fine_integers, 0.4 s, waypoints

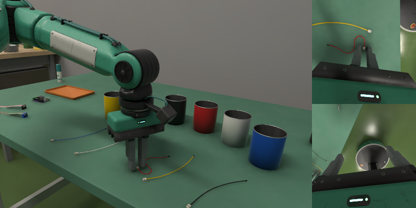R 576 46 222, 0 0 -100, 0 -100 0, 110. L 352 444 16, 0 0 -100, -92 -38 0, 14. Camera 330 17 302, 13 93 -33, 99 -13 3
57625,4592,22228,31398,11,-35,11000,35199,44386,1632,26089,-17474,38,1390

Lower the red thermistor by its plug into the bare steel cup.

57603,4573,22222,31408,9,-19,11000,35196,44359,1093,26141,-17492,133,0
